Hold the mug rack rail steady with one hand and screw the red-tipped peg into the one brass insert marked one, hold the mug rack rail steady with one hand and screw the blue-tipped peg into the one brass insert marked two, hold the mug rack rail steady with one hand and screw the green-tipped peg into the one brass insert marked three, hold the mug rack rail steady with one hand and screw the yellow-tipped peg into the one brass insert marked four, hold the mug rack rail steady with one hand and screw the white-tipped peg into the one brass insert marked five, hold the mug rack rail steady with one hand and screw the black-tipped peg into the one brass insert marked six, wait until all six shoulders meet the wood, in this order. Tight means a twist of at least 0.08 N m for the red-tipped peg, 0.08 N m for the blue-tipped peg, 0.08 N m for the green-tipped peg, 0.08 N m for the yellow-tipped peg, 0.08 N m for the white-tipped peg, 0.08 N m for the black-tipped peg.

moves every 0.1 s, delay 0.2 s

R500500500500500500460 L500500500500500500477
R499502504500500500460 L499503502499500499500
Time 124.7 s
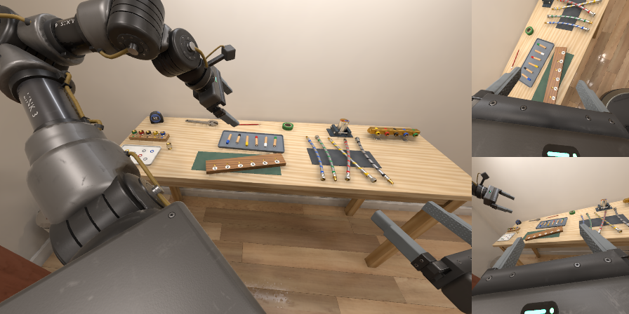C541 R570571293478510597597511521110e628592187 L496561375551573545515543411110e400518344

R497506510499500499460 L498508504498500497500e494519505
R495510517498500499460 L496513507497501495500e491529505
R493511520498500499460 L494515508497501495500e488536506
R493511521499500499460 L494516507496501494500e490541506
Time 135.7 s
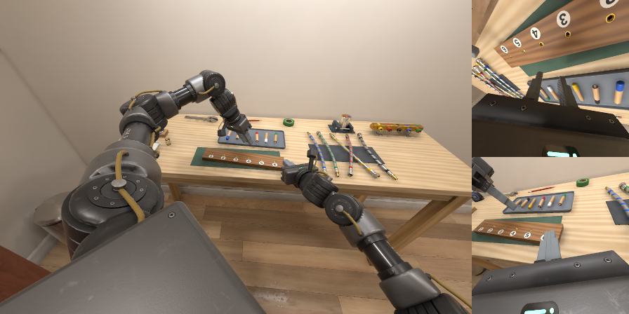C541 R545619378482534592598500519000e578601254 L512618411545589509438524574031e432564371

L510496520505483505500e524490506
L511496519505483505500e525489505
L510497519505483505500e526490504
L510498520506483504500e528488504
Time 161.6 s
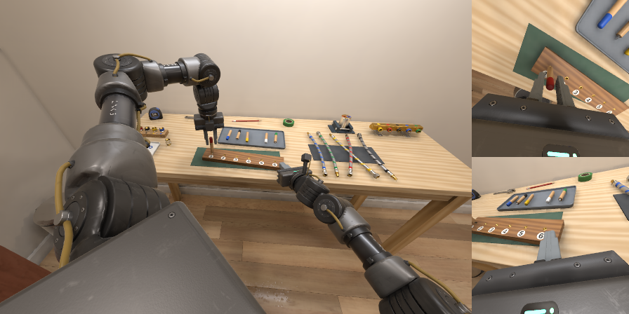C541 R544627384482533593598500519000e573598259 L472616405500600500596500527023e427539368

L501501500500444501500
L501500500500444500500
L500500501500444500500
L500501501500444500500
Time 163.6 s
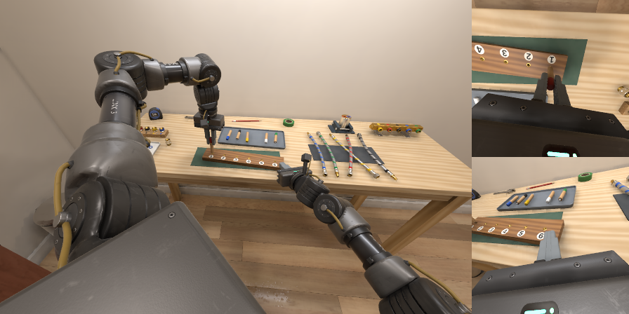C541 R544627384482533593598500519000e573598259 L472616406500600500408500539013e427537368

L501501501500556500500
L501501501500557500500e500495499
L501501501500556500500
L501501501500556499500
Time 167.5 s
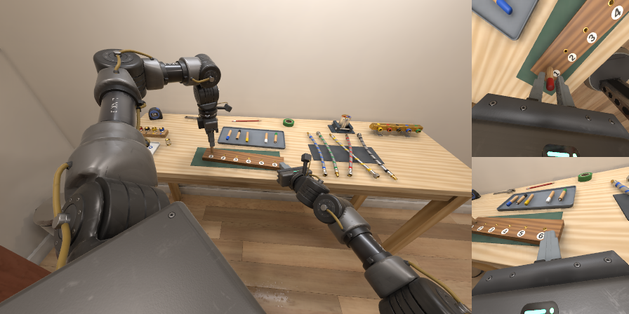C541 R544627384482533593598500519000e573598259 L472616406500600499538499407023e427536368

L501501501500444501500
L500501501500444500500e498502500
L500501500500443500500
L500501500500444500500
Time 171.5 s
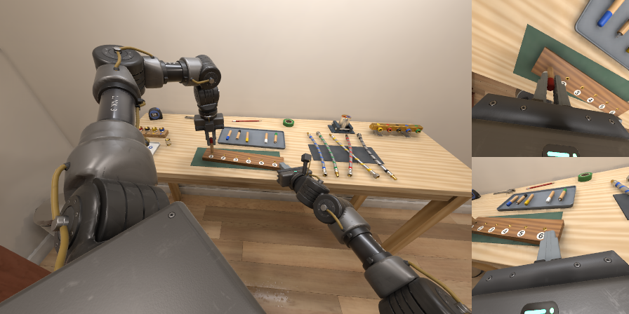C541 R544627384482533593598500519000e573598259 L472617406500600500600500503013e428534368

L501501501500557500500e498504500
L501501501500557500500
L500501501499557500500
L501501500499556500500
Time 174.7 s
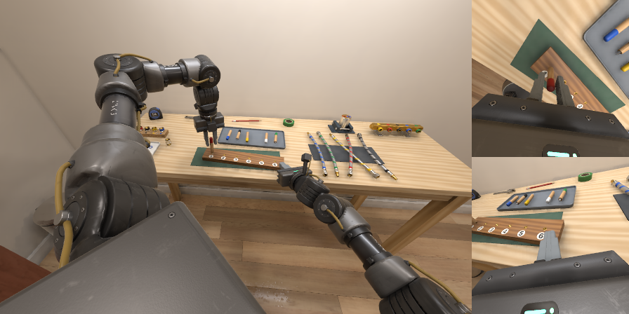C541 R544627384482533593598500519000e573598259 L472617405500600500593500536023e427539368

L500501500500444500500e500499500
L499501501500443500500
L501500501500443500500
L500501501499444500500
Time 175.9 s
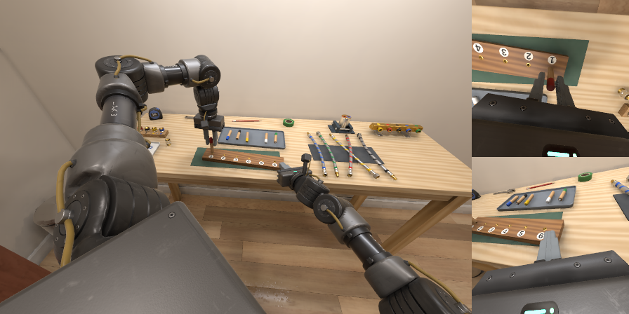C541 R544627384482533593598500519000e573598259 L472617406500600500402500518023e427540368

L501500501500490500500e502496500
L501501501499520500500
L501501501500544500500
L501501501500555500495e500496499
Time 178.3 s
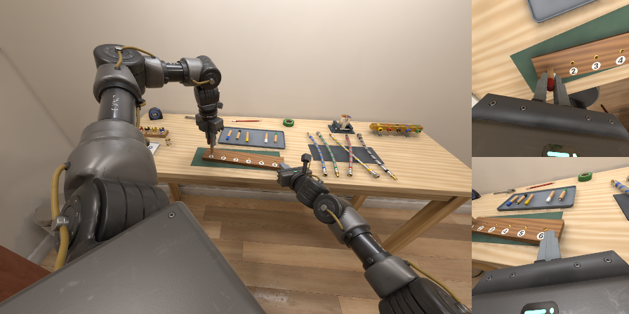C541 R544627384482533593598500519000e573598259 L472617406500600500577500436013e428534368

L501501501500556500500e500503501
L501501501499557500500
L501501501499556499500
L501501501500556499500
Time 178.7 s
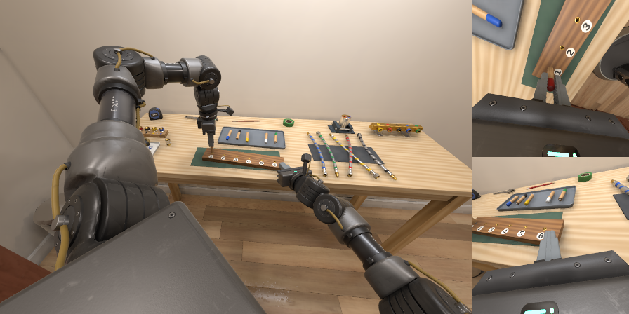C541 R544628384482533593598500519000e573598259 L472618406500600500493500400013e428535368

L501501501500553500500
L501500501500534500500
hold
L500500500499502500500
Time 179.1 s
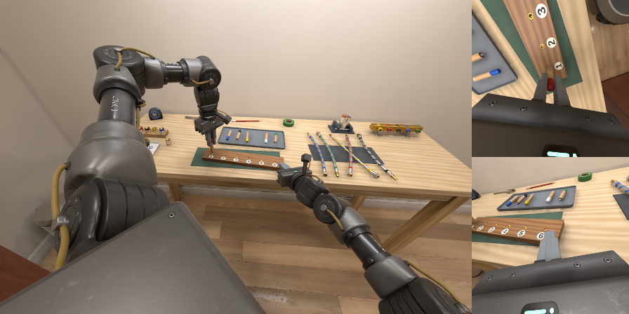C541 R544628384482533593598500519000e573598259 L472618406500600500426500433013e428535368

hold
hold
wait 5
L500500500500499500514
L500500500500495500510
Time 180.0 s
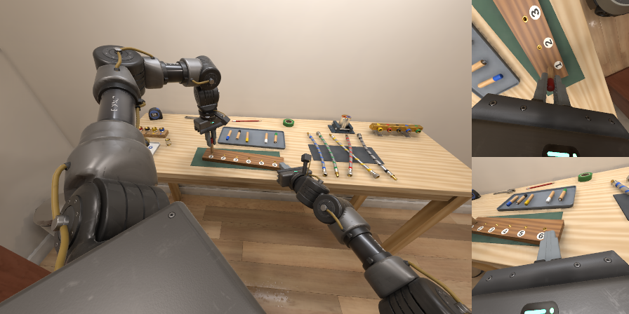C541 R544628384482533593598500519000e573598259 L472618405500600500423500436013e428534367

L500500500499477500500
L500500501499456500500e500501500
L500501501500446500500
L501500501500444500500
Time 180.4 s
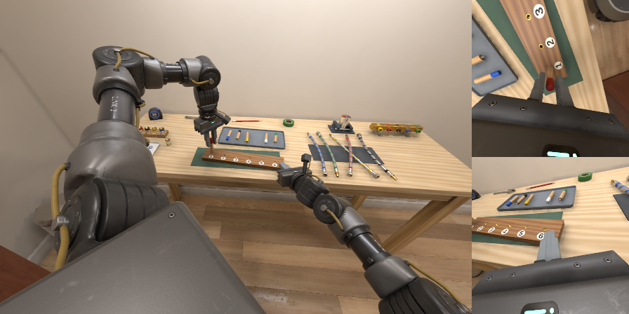C541 R544628384482533593598500519000e573598259 L472617405500600500433500426026e428535368

L500501500500444501500
L500501501500444501500e500501500
L500501501500444500500
L501500501500444500500
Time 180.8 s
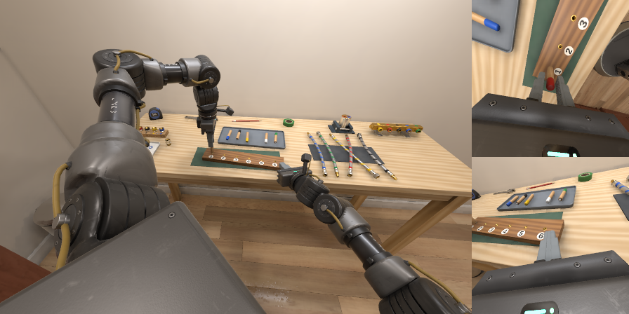C541 R544627384482533593598500519000e573598259 L472617405500600500508500400023e427537368

L500501501500444500500
L500501501500444500500
L501501501500444500500e500500500
L501501500499444501500
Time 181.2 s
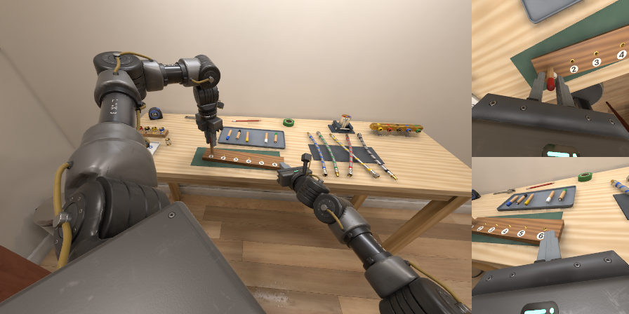C541 R544627384482533593598500519000e573598259 L472617405500600500579500438023e427538368

L501500500499443501500
L500501501500444500500e499501500
L500501501500444500500
L500500500500444500500
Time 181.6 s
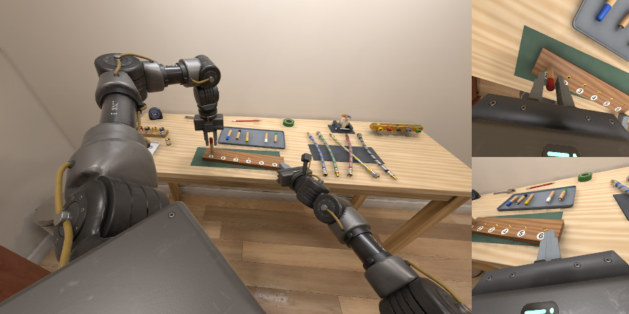C541 R544627384482533593598500519000e573598259 L472617405500600499599500516023e427539368

L500501500500444501500
L501501501500444501500
L501500501500444500500
L501500501500444500500
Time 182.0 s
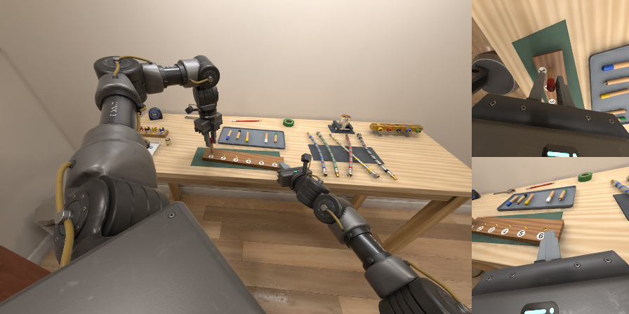C541 R544627384482533593598500519000e573598259 L472617405500600500563500578023e426540368

L500501501499443500500
L500501501499443500500
L501501500500444500500
L501501500500444500500
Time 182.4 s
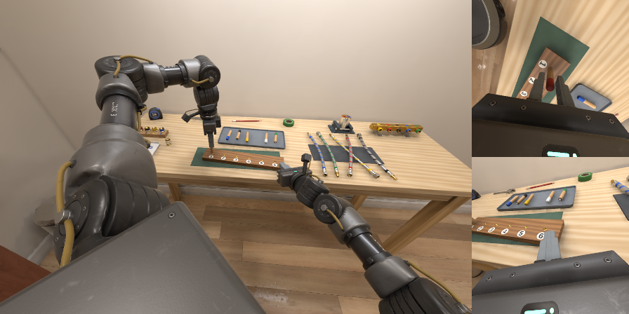C541 R544627384482533593598500519000e573598259 L472617405500600500485500599023e427540368

L500501500500444500500
L500501501500444500500
L501500501499444500500
L501500501499447500486
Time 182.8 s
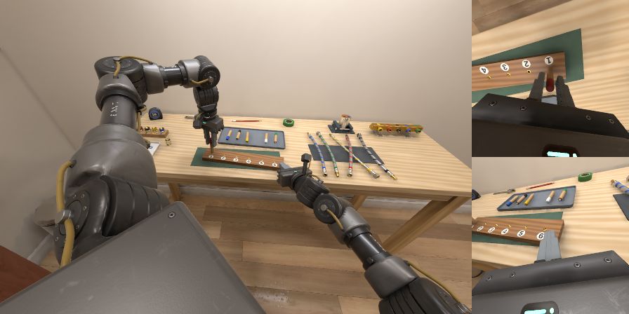C541 R544627384482533593598500519000e573598259 L472618405500600500412500547023e426540368

L500501501500466500500
L500501501500490500500e500496499
L500501500500520500500
L500501500500544500500
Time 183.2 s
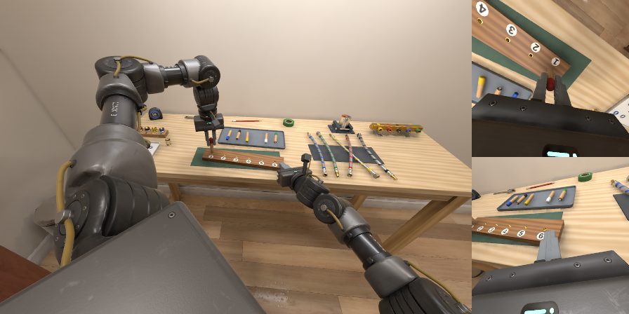C541 R544627384482533593598500519000e573598259 L472617405500600500402500479013e426540368

L500501501500555500495
L500501501500557500500e500495499
L500501501500556500500
L500501501500557500500
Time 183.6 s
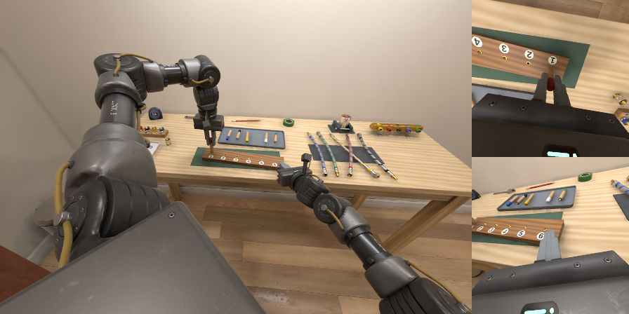C541 R544627384482533593598500519000e573598259 L472617405500600499404500530013e427538368

L500501501500556500500
L500501501500557500500e500495499
L500501501500557499500
L500501501500556499500
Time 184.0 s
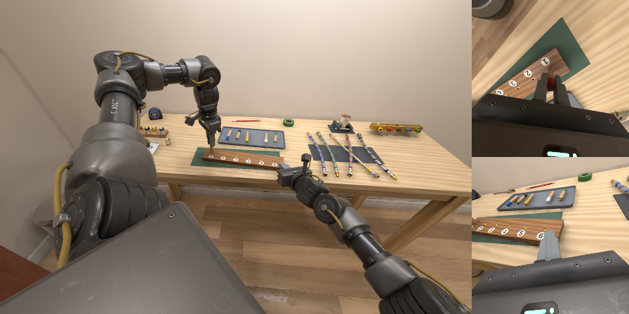C541 R544627384482533593598500519000e573598259 L472617405500600500448500586013e427537368

L500501501500556500500e501495499
L500501501500556500500
L500501501500556500500e499502500
L500501501500556500500
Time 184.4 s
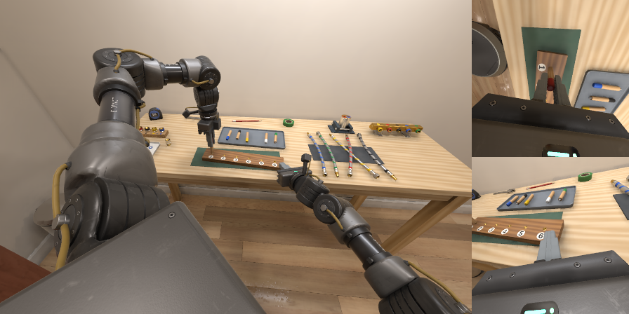C541 R544627384482533593598500519000e573598259 L472617405500600500538500592013e428535368

L500501501500557499500
L500501501500557500500
L500501501500557500500
L500501501499556500500
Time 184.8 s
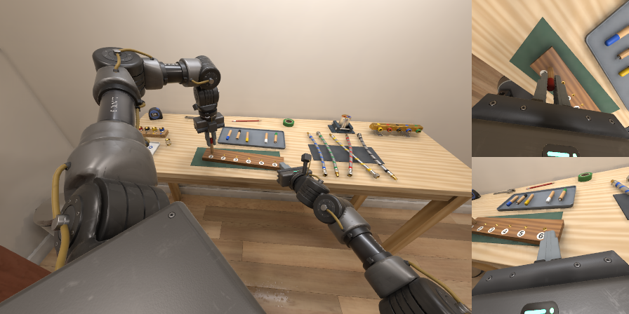C541 R544627384482533593598500519000e573598259 L472617405500600500594500534013e427535368

L500501501500557500500
L500501501500556500500
L500501501499556500500e499502500
L500501501499556500500
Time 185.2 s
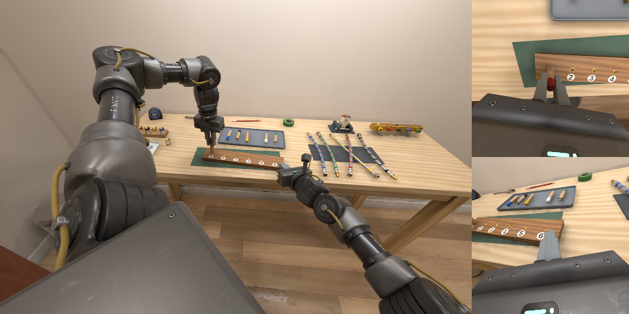C541 R544627384482533593598500519000e573598259 L472617405500600500588500452013e427535368

L500501501500557500500
R501507500 L500501501500556500500
L500501501500556500500
L500501501500557500500
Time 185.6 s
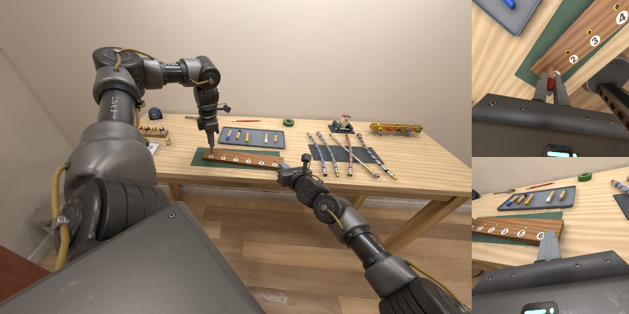C541 R544627384482533593598500519000e573598259 L472618405500600500524500403013e427535368

L500501501500556500500
L500501501500553500500
L500501501500534500500
hold
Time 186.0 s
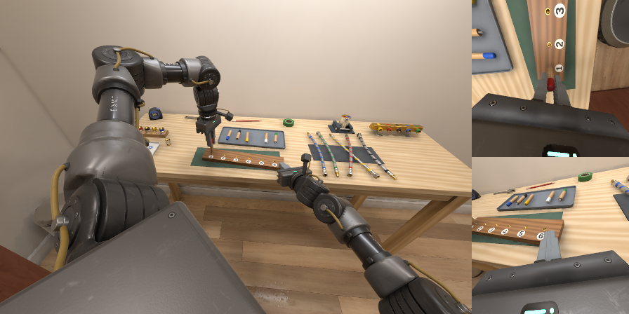C541 R544627384482533593598500519000e573598259 L472618405500600500445500417013e427534367

hold
hold
L500501501500499500515
L500501501500495500510
L500501501499476500500
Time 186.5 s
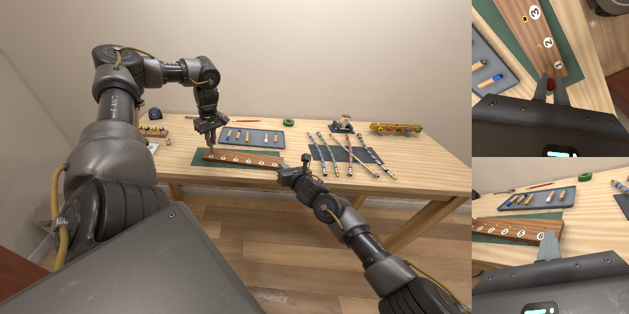C541 R544627384482533593598500519000e573598259 L472618405500600500423500437013e427534367

L501501501499456500500
L501501500500446501500
L501501500500444501500
L500501501500444500500e499502500
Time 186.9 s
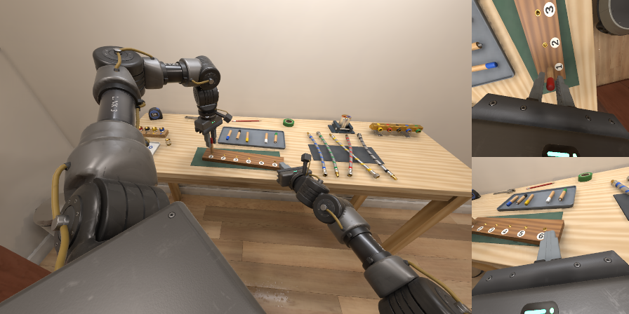C541 R544627384482533593598500519000e573598259 L472618405500600499448499414023e428535368

L500500501500443500500
L501500501500444500500
L501501501500444500500
L500501501500444501500
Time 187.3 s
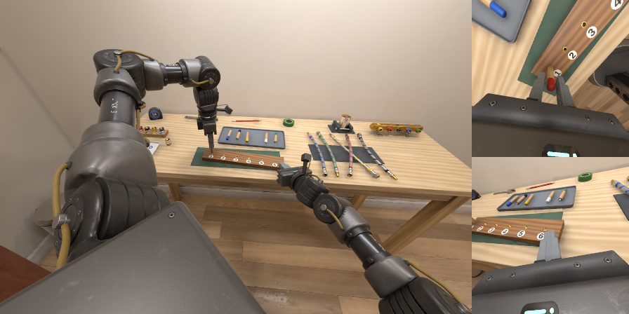C541 R544627384482533593598500519000e573598259 L472618405500600499518499402023e427537368

L500501501500444501500e500500500
L501501500500444500500
L501500500500444500500
L500501501500443500500
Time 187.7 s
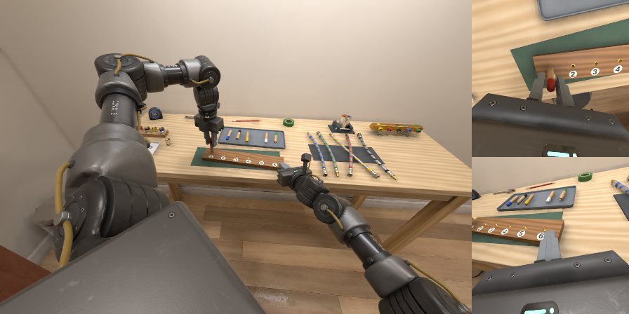C541 R544627384482533593598500519000e573598259 L472618405500600500590500456023e427538368

L500501501500444501500e500500500
L500501500499444501500
L501500501500444500500
L501501501500444500500
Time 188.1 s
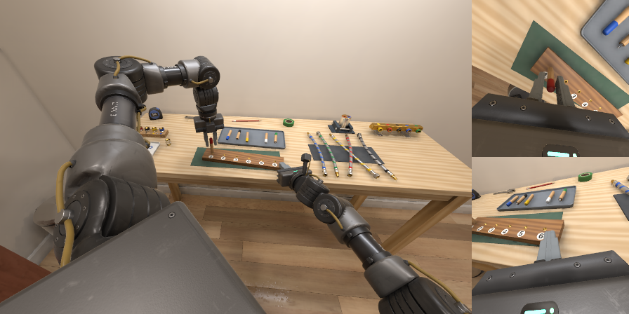C541 R544627384482533593598500519000e573598259 L472618405500600500596500527023e426540368

L501501501500444500500
L500501500500444500500
L500501500500443500500
L500500501499444500500
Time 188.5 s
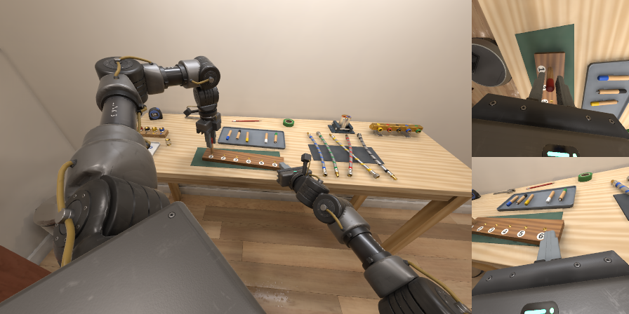C541 R544627384482533593598500519000e573598259 L472618405500600500536500593023e427540368

L501501501499444500500
L501501501500444500500
L501501500500444501500
L500500500499444500500
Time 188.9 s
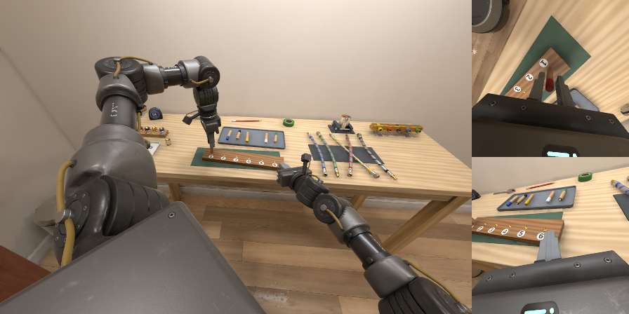C541 R544627384482533593598500519000e573598259 L472618405500600500456500590023e426540368

L500500501500443500500
L500501501500443500500
L501501501500448500486
L501501501499466500500
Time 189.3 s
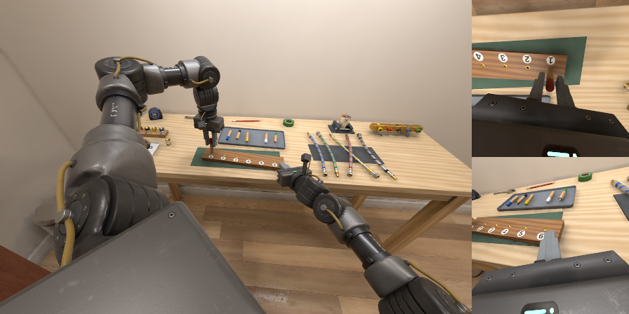C541 R544627384482533593598500519000e573598259 L472618405500600500404500527023e426540368

L501501501500490500500e502496500
L500501500500521500500
L500500500500544500500
L500500501500555500500e500496499
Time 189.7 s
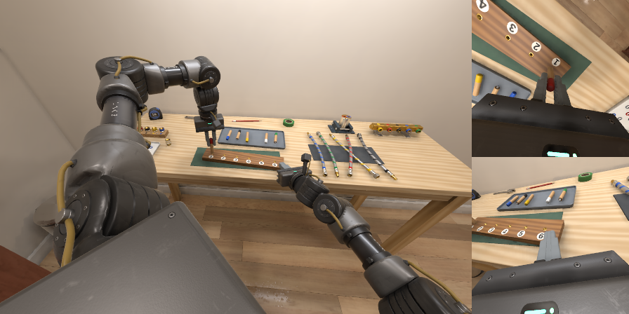C541 R544627384482533593598500519000e573598259 L472618406500600499403500478014e427540368

L500500501500557500495
L500500501500557500500
L500501501500556500500e499496499
L500501501500556500500
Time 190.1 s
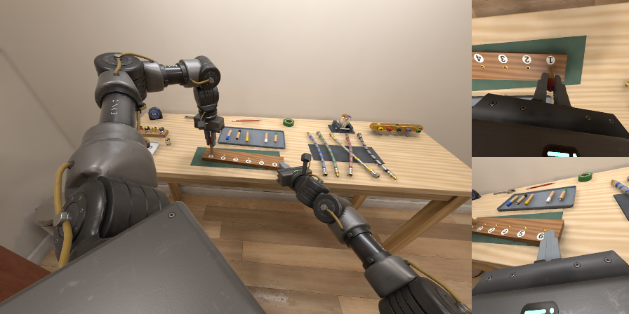C541 R544627384482533593598500519000e573598259 L472618405500600500413500549013e427538368

L500500501500556500500
L500500501500556499500e500496499
L500500501500557499500
L500500501500557500500
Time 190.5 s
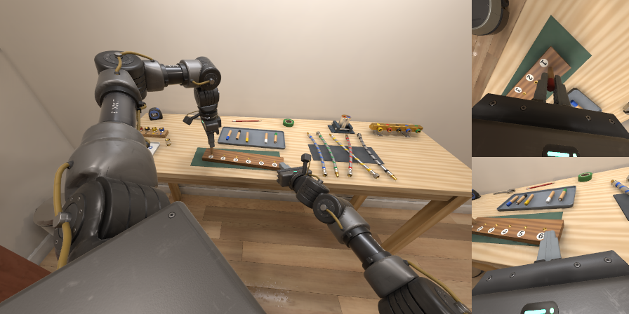C541 R544627384482533593598500519000e573598259 L472618405500600500477500597013e427537368

L500500501500556500500
L500500501500556500500
L500500501500557500500
L500500501500557500500
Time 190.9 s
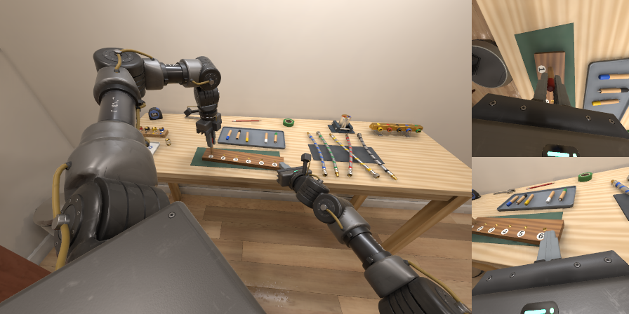C541 R544627384482533593598500519000e573598259 L472618405500600500548500588013e427536368

L500500501500557500500
L500501501499556500500
L500500501499556500500
L500500500500556500500
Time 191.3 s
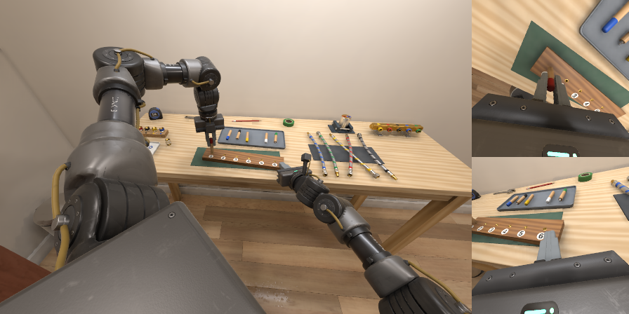C541 R544627384482533593598500519000e573598259 L472618405500600500599500513013e427535368

L500501500500557500500
L500501500499557500500e500504501
L500500500499556500500
L500500501499556500500
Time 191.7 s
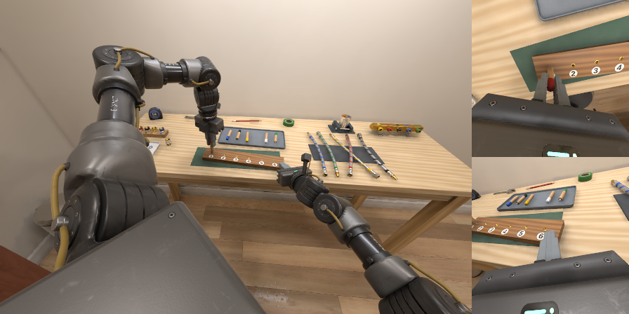C541 R544627384482533593598500519000e573598259 L472618405500600500577500436013e428534367

L501501501500557500500
L501500500500556500500
L501500500499556500500
L501501501499556500500
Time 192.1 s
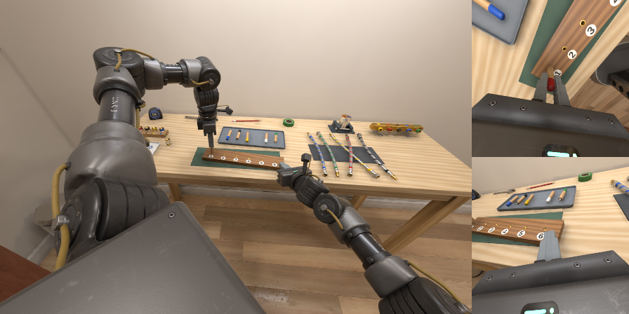C541 R544627384482533593598500519000e573598259 L472618405500600500514500401013e427535368

L501500501500553499500
L501500500500534500500
L501500500499512500500
hold
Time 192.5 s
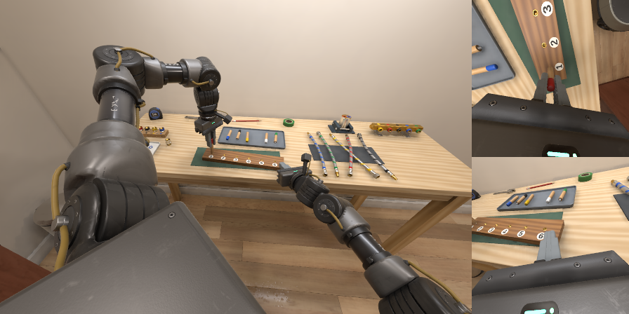C541 R544627384482533593598500519000e573598259 L472618405500600500430500429013e427534367

hold
hold
hold
L501500500500499500515
L501500500500495500510
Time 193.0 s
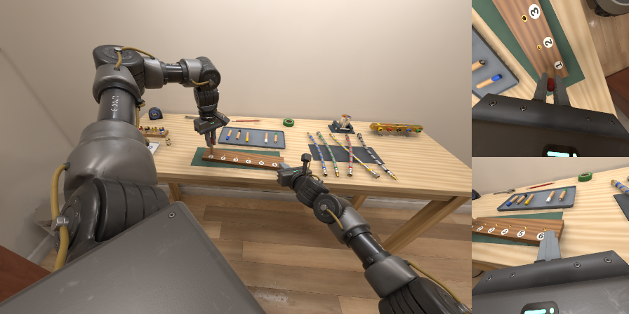C541 R544627384482533593598500519000e573598259 L472618405500600500423500436013e428534367

L501500501499476500500
L501501501499456500500
L500502500500446500500
L500501501500444500500
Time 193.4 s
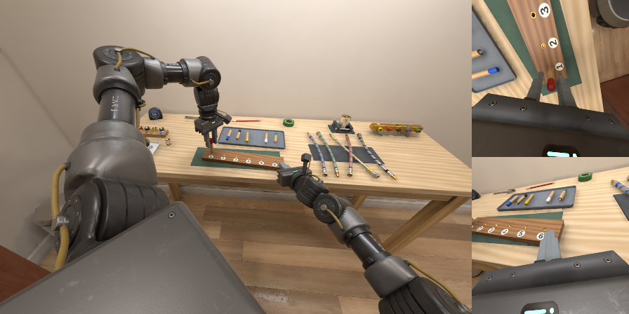C541 R544627384482533593598500519000e573598259 L472618405500600499440500420023e428535368

L500501501500444500500
L500501501500444501500e500501500
L500501500500445501500
L501500501500444500500
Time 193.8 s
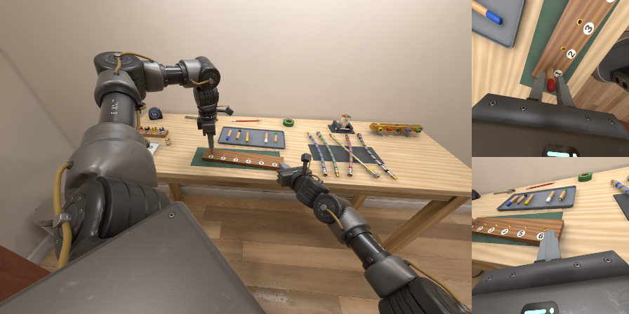C541 R544627384482533593598500519000e573598259 L472618405500600500518500402023e427538368

L500501501500444500500
L500501501500443500500e499501500
L501501501500443500500
L501500500500444500500
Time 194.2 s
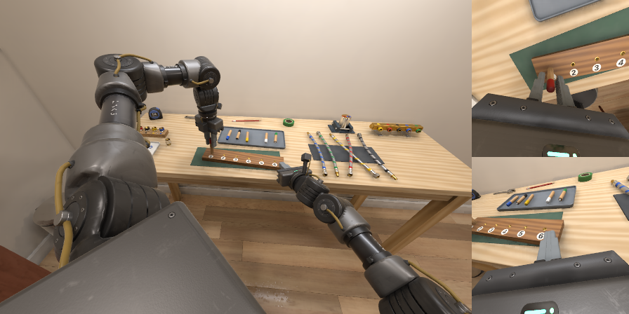C541 R544627384482533593598500519000e573598259 L472618405500600500585500447023e427539368

L500501500499444501500
L500501501499443501500e501499500
L501500501500444500500
L501500500500444500500
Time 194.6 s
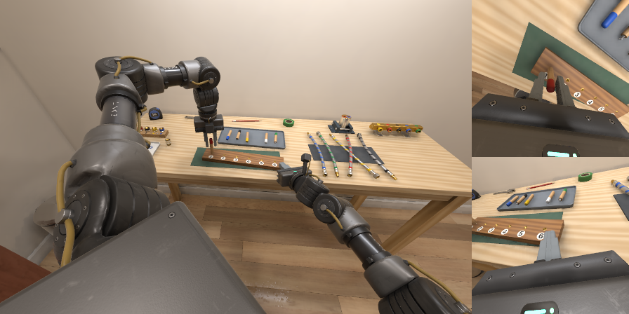C541 R544627384482533593598500519000e573598259 L472618405500600499596500527023e427540368

L500501500500444500500e500499500
L501501501500444501500
L501500501500444501500
L500501501500444500500
